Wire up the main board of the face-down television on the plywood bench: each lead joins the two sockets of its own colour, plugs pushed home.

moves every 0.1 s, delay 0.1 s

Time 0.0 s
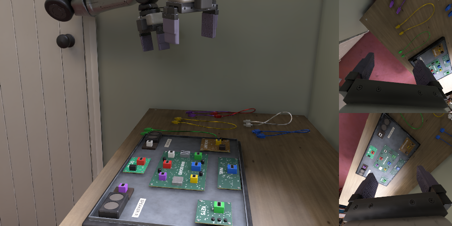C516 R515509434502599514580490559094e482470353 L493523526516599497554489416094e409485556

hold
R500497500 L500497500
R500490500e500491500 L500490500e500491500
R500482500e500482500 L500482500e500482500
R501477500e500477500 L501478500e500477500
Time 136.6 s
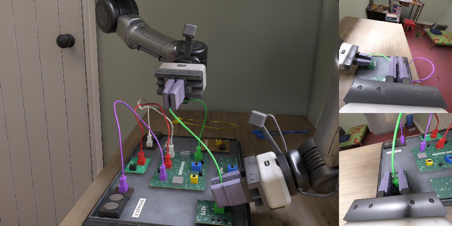C516 R522569374408537515516500599016e552482326 L503535397472531409404500529004e465495498

hold
hold
L501500501
R503498500 L502498504
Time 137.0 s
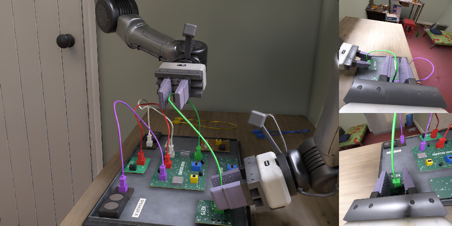C516 R522569374408537515516500599033e552482326 L503535397472531409404500529021e465495498

R506496499 L503495509
R512492498500499499500 L505489515
R516489498500497499497 L507482519
R519486503500495499500 L510480523502499500500
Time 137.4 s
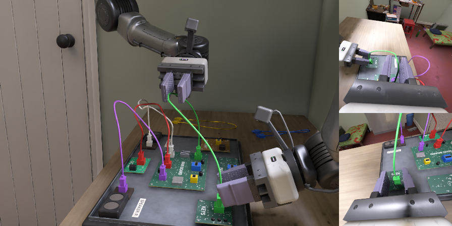C516 R526566373408538514515500599033e554481325 L505532402472531409404500529021e465494501

R519486511499493498500 L513481528504497499500
R516488523500493498500 L518488535506495499500
R512492534500495499500 L522496541507493499500
R510496544500497500500 L524502545508492500500
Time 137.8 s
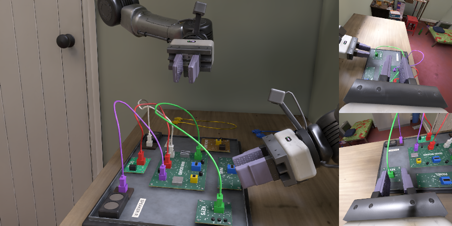C516 R533561380409540506506500600030e560480324 L511525415478537410403499524021e465489511

R510499548500497500500 L525504546509492500500
R510500551 L526505548509492499500
R511500551500498500500 L527505548509492499500
R510501550 L526506548509492499500
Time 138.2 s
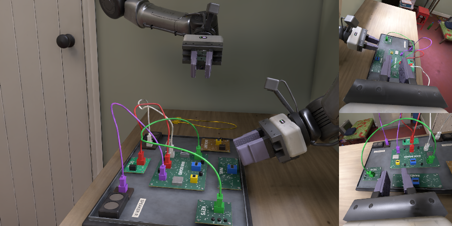C516 R537560400408540502502500600030e563488337 L522527435489549413401498512021e464483521

R511501550500498500500 L526505548509492499500
R510500550 L526505548509492499500
R511499551500499500500 L526505548509492499500
R510500550500498500500 L526506548509492499500
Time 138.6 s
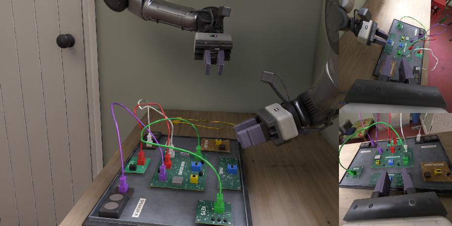C516 R542561422408540500500500600030e566496354 L533529456499560420400498500021e465477529

R511500550 L525507547510492499500
R511500551500498500500 L524512545509493500500
R510500549 L523517542508493500518
R509500545500499500500 L521526539507494500500
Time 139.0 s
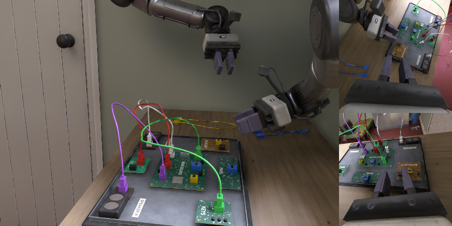C516 R546561443408540497497500600030e570499374 L543533476508570429401499489021e467473534

R508500537500499499500 L519533536507494501500
R506500526500499499500 L518538533507494501500
R504500516 L518539533507494501500
R501500507 L517540533507494501500
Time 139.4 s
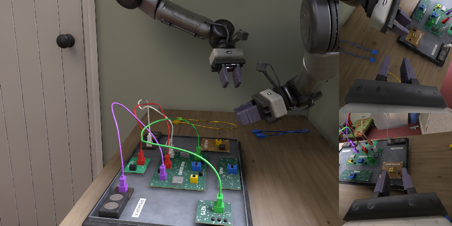C516 R549560457408540496495500600030e572498392 L552547491513577437402500480032e473474533

L517539533507494501500
L516535530506495501500
L514530526505496501500
L510522518504497501500
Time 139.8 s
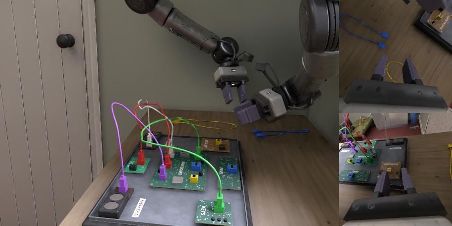C516 R549560459409540496495500600030e573498394 L558563505516582445404500472039e482478529

L505514511503498501500
R500500500 L502507505
hold
hold
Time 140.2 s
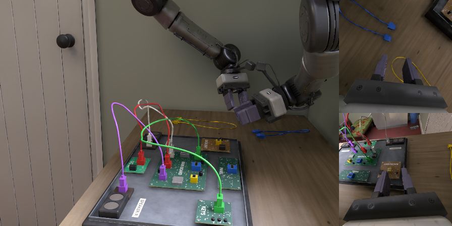C516 R549560458409540496496500600030e573498394 L560568509516584448405500470039e488480526

hold
L500501500500502500482
L499502499500505500500
L498503497501509500500
L497505495501513500500
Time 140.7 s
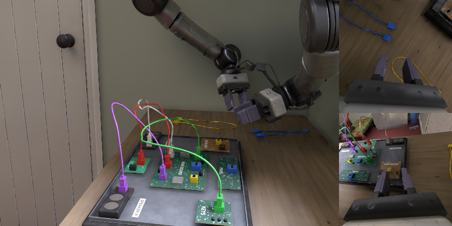C516 R549560459409540496496500600030e573498394 L560568509514584447404500473039e489480525

L497506494501516500500
L496507493501518500500
L495508493501519500500
L495508494502519500500
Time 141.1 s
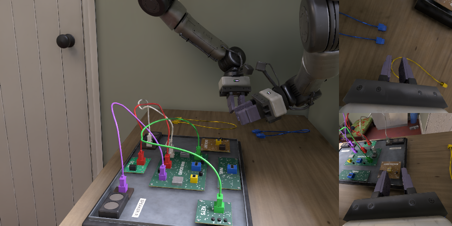C516 R549560459409540496496500600030e573498394 L559571506503585447400500495021e495480524

L496507494502519500500
L496507494501518500500
L496508494501518500500
L496509494501518500500
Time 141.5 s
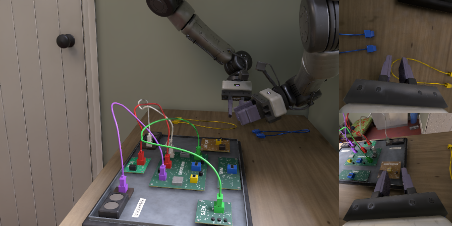C516 R549560459409540496496500600030e573498394 L557574504489586450403500523021e501480520

L497511495501515500500
L498513497501511500500
L498514498501506500500
L499512499
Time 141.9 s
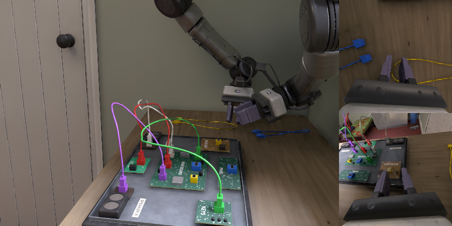C516 R549560458409540496496500600030e573498394 L556579502478586455410500543021e508481515

L499508500500501500500
L500504500
hold
L500502500501500500479
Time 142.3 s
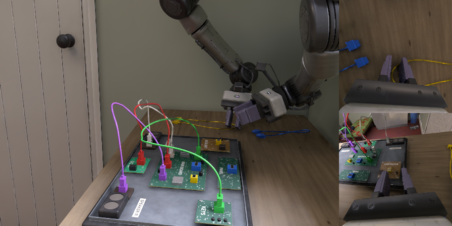C516 R549560459409540496496500600030e573498394 L555582501477586455411500546021e512482511

hold
hold
L499502501500500500500
hold
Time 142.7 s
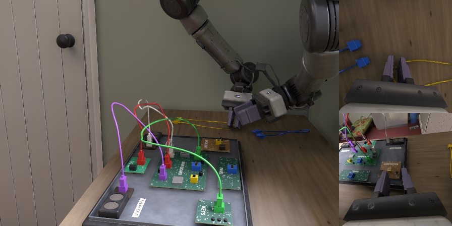C516 R549560458409540496496500600030e573498394 L556582501477587456411500546010e512482511

hold
hold
hold
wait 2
R499500496500501500500 L499496500
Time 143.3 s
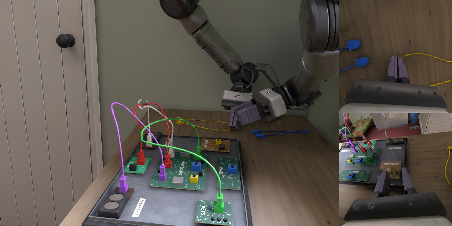C516 R549560459409540496496500600030e573498394 L556582501477587455411500546001e512482511

R498500490500503500500 L499489500
R497500481500506500500 L498477500
R496501475501509501500 L496467501499499500500
R495501472500510501500 L491458503498499501500
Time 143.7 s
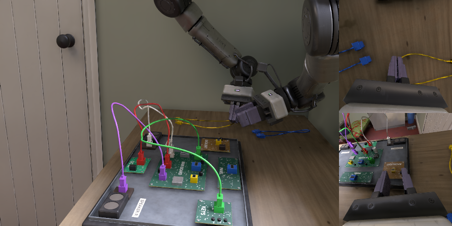C516 R548560453409540502502500600030e571499387 L555575502477587456411500546001e507481517

R495500472500510500500 L487452504497499502500
R497500479500508500500 L485449506496498502500
R498500486500505500500 L484448506495498502500
R499500495 L483448507495498502500
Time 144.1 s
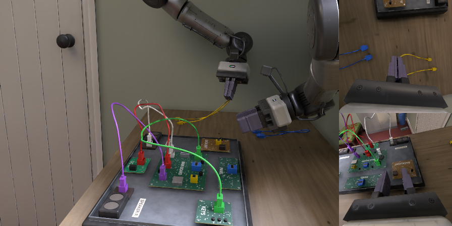C516 R547561443409540513515500599030e567499371 L550556503476584452410500544001e494473532

R500500499 L483449506495498502500
L483449506496498502500
L483449506496498502500
L483450504495499503500
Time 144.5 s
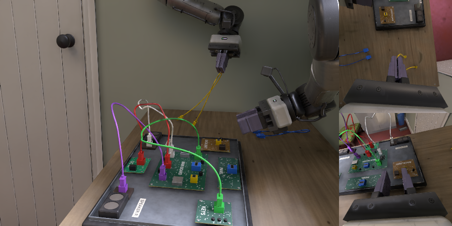C516 R547561442410540514515500599030e566499369 L542534506476581447409500541001e481464542

L485452500495499503500
L488458490496498502500
L490465479497498501500
L493473466497498501500
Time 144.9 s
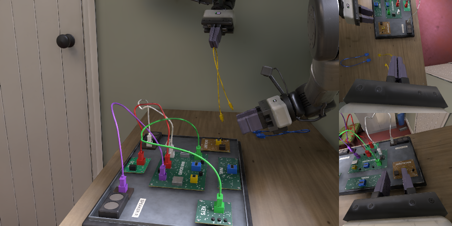C516 R547561442409540514515500599030e566499369 L536515504475577442408500539001e472456548

L496478457497498501500
L498482451498497501500
L498483449498497501500
L498485449
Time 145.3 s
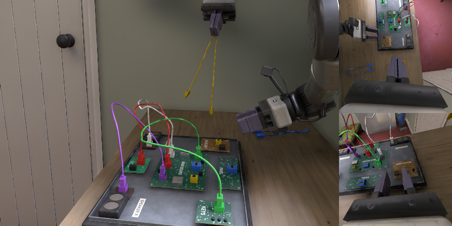C516 R547561442409540514515500599030e566499370 L535506485477576439407500536001e472457548

L498487449499498500500
L498490449499497500500
L498492449
L498493449499498500500
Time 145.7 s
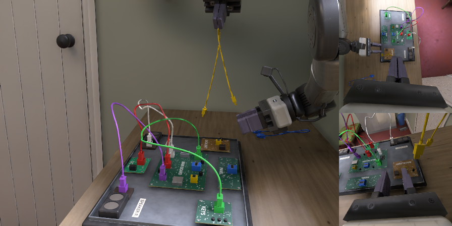C516 R547561442409540514515500599030e566499370 L534501464478575437406500533001e478463543

L498494450500498500500
L498499456500498500500
L499504465500498500500
L499509478
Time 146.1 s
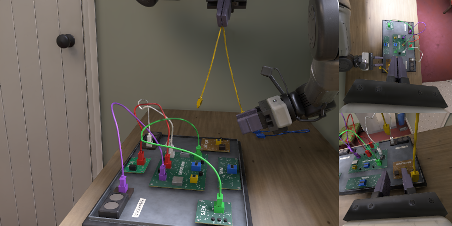C516 R547561442409540514515500599030e566499370 L533499446480575437405500531001e487472534

L500512488
L500511496
L500508499
L500504501
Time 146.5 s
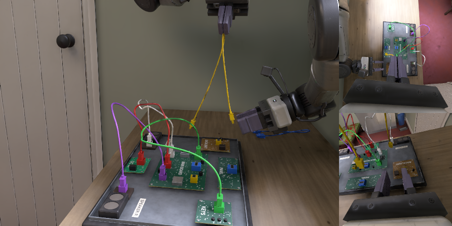C516 R547561442409540514515500599030e566499370 L533504439480575436404500530001e489477530

L500502501
hold
L500500500
hold
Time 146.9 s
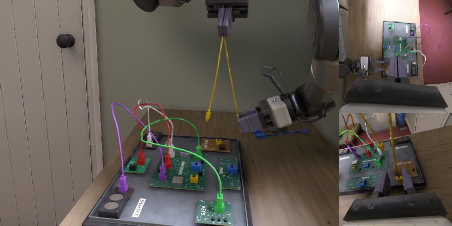C516 R547561442409540514515500599030e566499370 L533505439480575436404500530001e488477529

hold
hold
hold
hold
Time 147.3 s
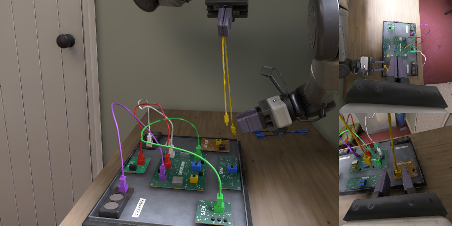C516 R547561442409540514515500599030e566499370 L533505439480575436404500530001e488477529

hold
hold
hold
hold
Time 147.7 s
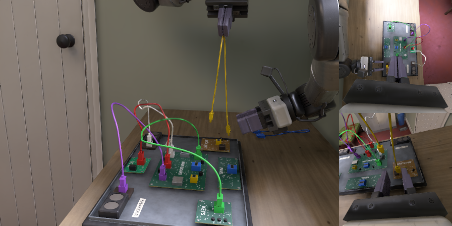C516 R547561442409540514515500599030e566499370 L533505439480575436404500530001e488477529

hold
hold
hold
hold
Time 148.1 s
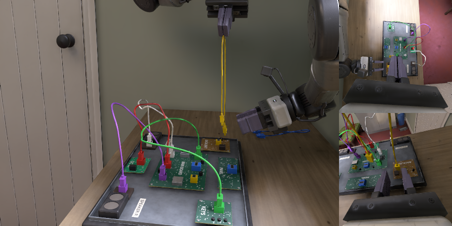C516 R547561442409540514515500599030e566499370 L533505439480575436404500530001e488477529

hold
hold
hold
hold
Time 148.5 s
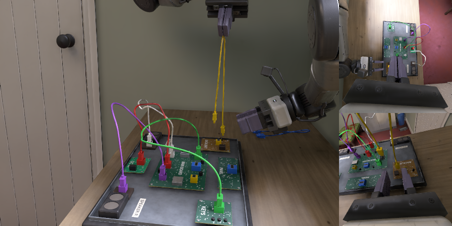C516 R547561442409540514515500599030e566499370 L533505439480575436404500530001e488477529

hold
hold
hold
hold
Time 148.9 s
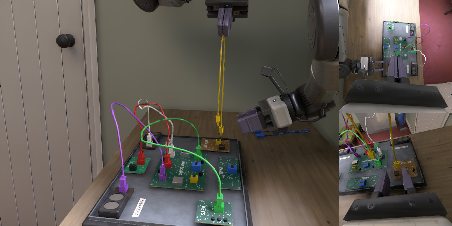C516 R547561442409540514515500599030e566499370 L533505439480575436404500530001e488477529

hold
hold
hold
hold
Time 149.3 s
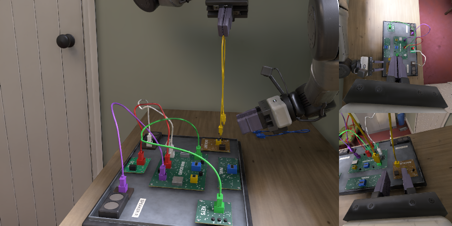C516 R547561442409540514515500599030e566499370 L533505439480575436404500530001e488477529

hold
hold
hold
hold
